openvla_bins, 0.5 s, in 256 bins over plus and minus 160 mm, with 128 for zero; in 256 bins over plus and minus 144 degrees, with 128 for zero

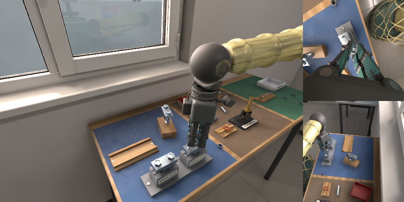R 134 113 470, 2 86 51, -18 50 -85, 15. Camera 465, -1 -86 -51

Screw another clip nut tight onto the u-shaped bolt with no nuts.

120 131 134 128 121 124 21
